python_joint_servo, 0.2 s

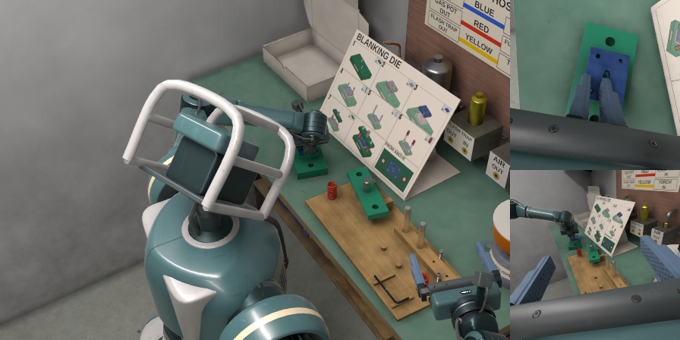R joints 24 19 18 123 -83 88 -35, 413 -168 336, 32 95 -7, 94 -31 11, 110. L joints 66 71 -82 97 -134 90 108, 447 524 71, 9 60 -80, 97 -22 -5, 13. Torso joints 360. Base. Camera -129 -765 1275, 23 70 -67, 92 -39 -9
right.servo_j([0.425, 0.327, 0.309, 2.144, -1.447, 1.541, -0.606])
right.gripper.move(0.110)
left.servo_j([1.158, 1.240, -1.439, 1.699, -2.346, 1.563, 1.881])
left.gripper.move(0.013)
torso.move(0.360)
base.move(0.000, 0.000, 0.000)

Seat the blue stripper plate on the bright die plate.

right.servo_j([0.428, 0.328, 0.310, 2.147, -1.445, 1.541, -0.601])
left.servo_j([1.168, 1.256, -1.430, 1.722, -2.335, 1.591, 1.866])
